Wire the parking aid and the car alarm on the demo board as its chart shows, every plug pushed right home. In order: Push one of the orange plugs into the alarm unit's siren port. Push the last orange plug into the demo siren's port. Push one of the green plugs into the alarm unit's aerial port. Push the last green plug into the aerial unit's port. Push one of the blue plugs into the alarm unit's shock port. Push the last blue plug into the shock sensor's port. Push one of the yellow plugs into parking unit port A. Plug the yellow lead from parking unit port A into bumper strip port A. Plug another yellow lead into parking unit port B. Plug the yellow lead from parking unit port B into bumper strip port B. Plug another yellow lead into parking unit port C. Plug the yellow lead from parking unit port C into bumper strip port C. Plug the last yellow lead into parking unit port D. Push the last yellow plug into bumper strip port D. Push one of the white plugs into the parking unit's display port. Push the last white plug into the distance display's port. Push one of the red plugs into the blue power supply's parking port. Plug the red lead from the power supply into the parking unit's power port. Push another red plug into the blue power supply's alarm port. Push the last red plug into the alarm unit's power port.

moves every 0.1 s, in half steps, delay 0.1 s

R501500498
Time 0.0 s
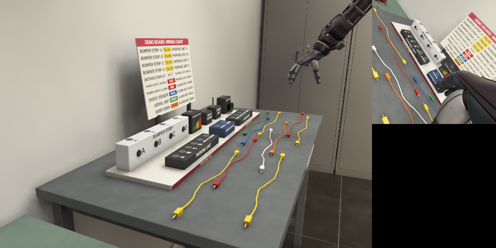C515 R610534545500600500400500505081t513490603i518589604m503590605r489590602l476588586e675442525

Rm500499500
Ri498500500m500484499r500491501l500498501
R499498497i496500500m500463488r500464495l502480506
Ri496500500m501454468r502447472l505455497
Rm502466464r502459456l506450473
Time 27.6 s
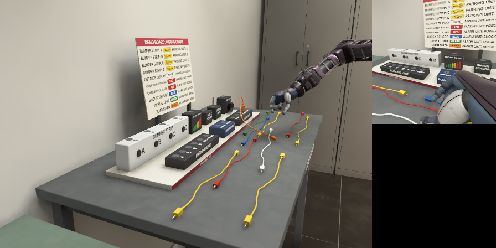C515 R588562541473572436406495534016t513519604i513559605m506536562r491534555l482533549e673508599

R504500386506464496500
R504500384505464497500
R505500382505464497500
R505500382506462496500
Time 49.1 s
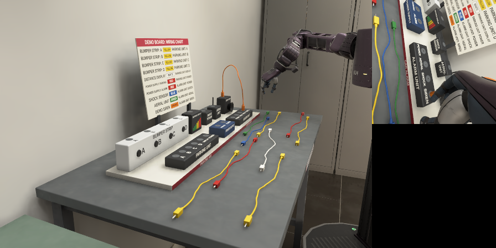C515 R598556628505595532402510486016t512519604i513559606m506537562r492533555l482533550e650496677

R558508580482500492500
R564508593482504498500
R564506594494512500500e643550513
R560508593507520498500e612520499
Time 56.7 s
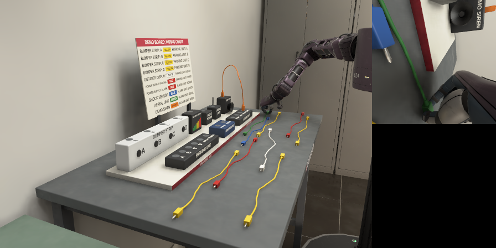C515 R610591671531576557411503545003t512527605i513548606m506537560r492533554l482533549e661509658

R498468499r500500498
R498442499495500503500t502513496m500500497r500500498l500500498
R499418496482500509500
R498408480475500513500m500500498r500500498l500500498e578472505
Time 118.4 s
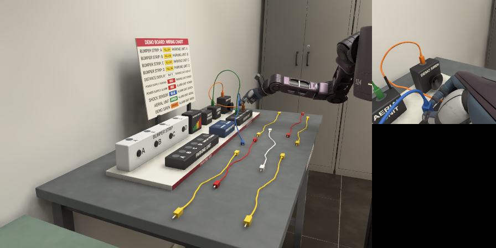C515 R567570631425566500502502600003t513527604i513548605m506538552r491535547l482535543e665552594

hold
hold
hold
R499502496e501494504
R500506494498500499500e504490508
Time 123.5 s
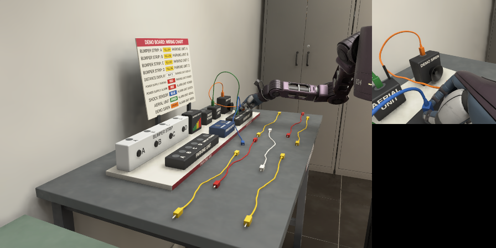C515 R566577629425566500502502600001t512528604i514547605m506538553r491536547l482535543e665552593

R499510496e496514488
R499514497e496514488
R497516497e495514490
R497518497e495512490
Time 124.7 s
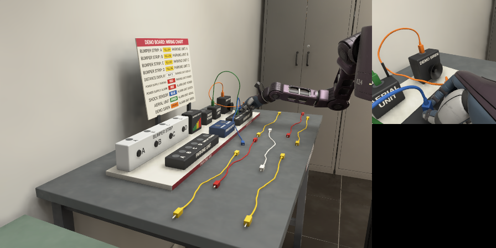C515 R566579629425566500502502600001t514529604i514547605m506538553r491536547l482535543e664558588

R498498499t500499500i500501500e506486513
Rt500497500i499503500e503488509
Rt501496500i500505500
R501496498t500491500i499511500m500500502r500498502l500500502
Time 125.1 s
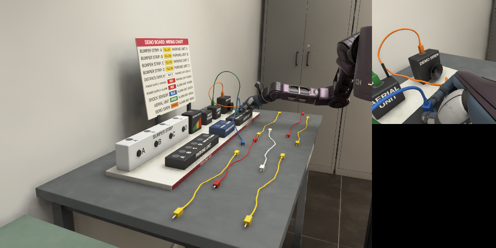C515 R566579629424566500502502600006t513526604i514550606m506538553r491536547l482535543e665556590

R513480498t500494500i499509500m500499506r500499503l500499503e516478516
R526460498t499497500m500500505r500499506l500499505e531458527
R532436498503492499500m499500505e543442531
R536422493503484499500m499500504
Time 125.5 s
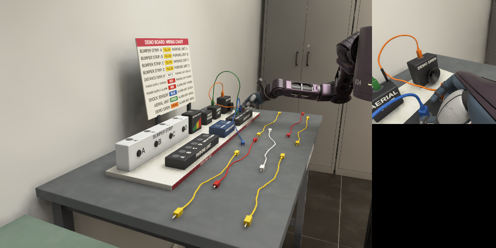C515 R570573629425566500501502600017t513519604i513560606m506537558r492535552l482533547e668552593

R540428473503474497500i500499500m500500502r500500502l500500501
R543444451504466495500m500500502l500500501
R543462432504462495500e570438500
R542478423504464495500r500499501e564434498
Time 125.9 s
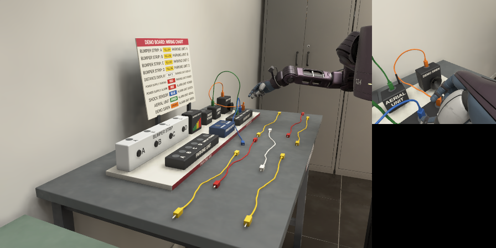C515 R579560623428568487482499598016t513519604i513559606m505537562r492534555l481533549e680539597

R527492431503468497500l501500501e546450496
R512498445501474498500e524470497
R503502453501478498500
R502502450501478498500l500499500
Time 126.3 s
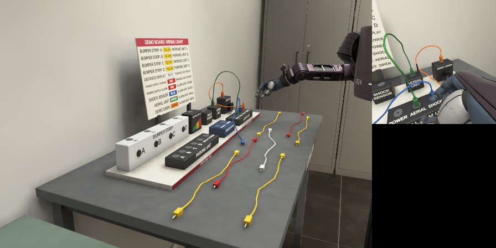C515 R584558609433570474462498592016t513519604i513559606m505537562r492534556l482533550e690529596

R492506434501470496500
R478510419501464496500
R465514413504462495500
R458516415504460495500
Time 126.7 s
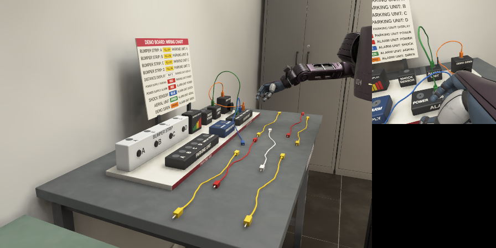C515 R582560595442571461443498582016t513519604i513559606m505537562r492533556l482533550e689525598

R454516416504460495500
R455516420503462497500
R461514433501468496500
R471510448501474496500
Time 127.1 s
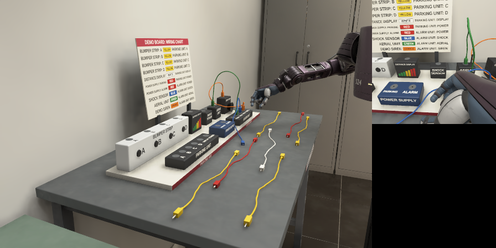C515 R574563580455574450424498565016t513519604i513559606m505537562r492533556l482533550e676522605

R474508456501476496500
R474508456501478496500e437470519
R466512443503474497500e413456522
R457518427505468497500e384448519
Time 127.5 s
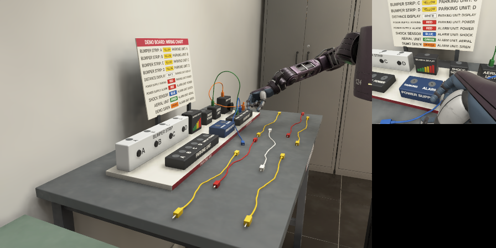C515 R568565568468576443413500549016t513519604i513559606m505537562r492533556l482533550e664518610

R453526419503464497500e369450510
R455536420503462497500e369460495
R464552436504462495500e387478484
R476562458503466497500
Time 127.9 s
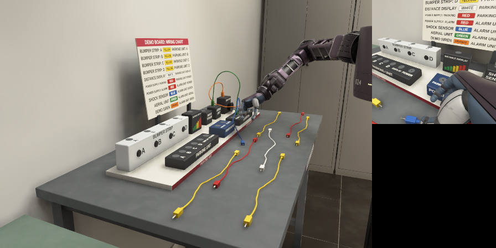C515 R561570554483578439404501528016t513519604i513559606m505537562r492533556l482533550e638508612

R488560477501478498500
R499550491
R503530499
hold
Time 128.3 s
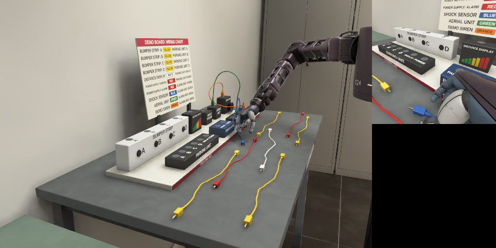C515 R558582548495578438401502511016t513519604i513559606m505537562r492533556l482533550e624510609

hold
hold
hold
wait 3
R492508485
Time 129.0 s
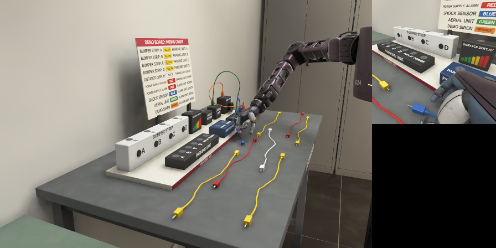C515 R558584549494578438401502512016t513519604i513559606m505537562r492533556l482533550e624510609

R486516472e477522488
R483526467500502500500
R485530474
R490528484502502501500
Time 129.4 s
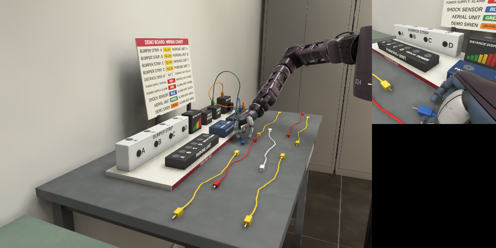C515 R555588544494579438401502513016t513519604i513559606m505537562r492533556l482533550e620514607

R498522493
hold
hold
R501500498
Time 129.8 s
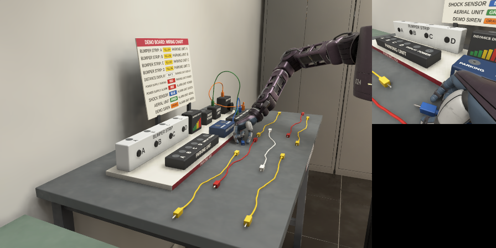C515 R554592543493579439401502513016t513519604i513559606m505537562r492533556l482533550e618518605

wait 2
Rt500505500i500494500
R501498498
Ri500494500
Rt500504500i500494500
Ri500494500
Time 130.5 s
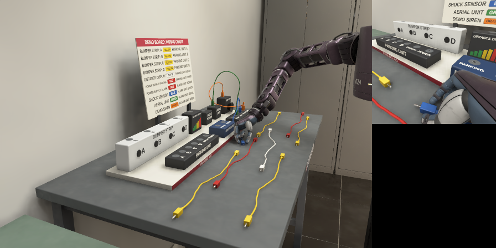C515 R554592543493579439401502513009t513524604i513554606m505537562r492533556l482533550e618518605

Rt500504500i501493500
Rt500504500i501494500
Rt500504499i501495498
Rt501508497i502491496m500500498r500500498l500501499
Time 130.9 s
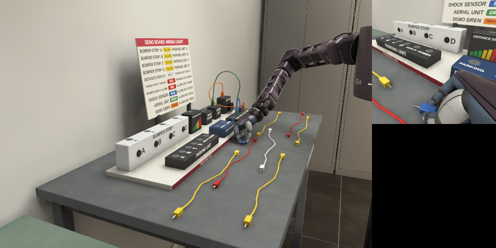C515 R554591543493579439401502513004t513526605i513549607m505537562r492533556l482533550e618518605

Rt501513495i502488494m500500497l501500498
Rr500500497l501500498
Rm500500497l501500498
Rt501512497i502488496r500500498l501500498
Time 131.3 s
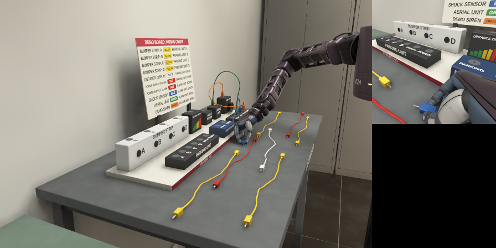C515 R554591543493579439401502513003t513527604i514548605m505537560r492533553l482533548e618518605

Rm500500497r500500498l500500498
hold
Rt502512496m500500498r500500498l500500498
Rm500500498r500500498
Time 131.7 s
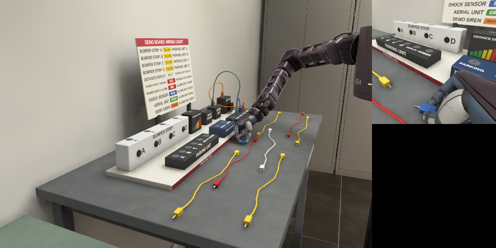C515 R554591543493579439401502513003t512527604i514548606m505537557r492533551l482533546e618518605

hold
R501496498i502487495m500500498r500501498l500501499
R501478498
R500458500504500501500
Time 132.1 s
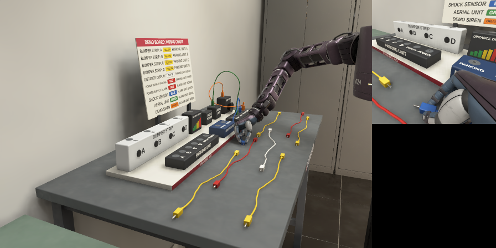C515 R554591543494579439401502513003t513527604i514548606m505537555r492533549l482533544e618518605

R498436499516496503500
R498422499528494503500
R501418511537492504500
R503426524537490502500e528470511
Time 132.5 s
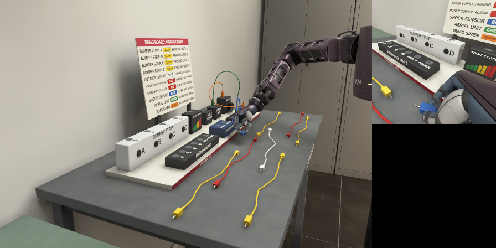C515 R554579543493585447401499512003t513527604i514548606m505537554r492534548l482534544e619509607

R502434539537490504500
R501440549537490504500
R501446555537490504500
R500452559537490502500
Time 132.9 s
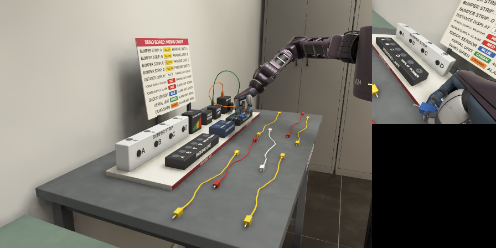C515 R554567550493594468400495505003t513527604i514548606m505537554r492534548l482534544e625504609

R499458561537492504500
R498460565539492504500
R493462565539492504500
R489464566537490504500
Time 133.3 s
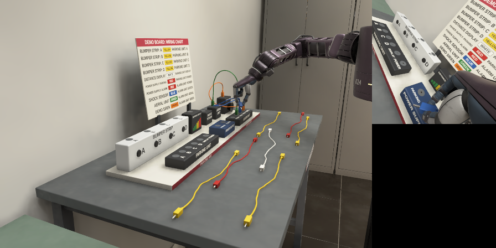C515 R554557566492600496400492496003t513527604i514548606m505537554r492534548l482534544e632504611

R481470565537492504500
R473476565539492504500
R461482563539492504500
R452488558537492504500
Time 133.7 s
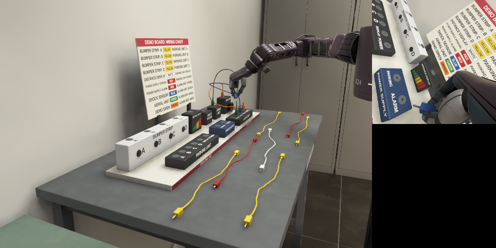C515 R550550581489597521401491488003t513527604i514548606m505537554r492534548l482534544e634504612

R445496552537492504500
R440502548538490506500
R438506543538490506500
R436512540539492504500e449486481
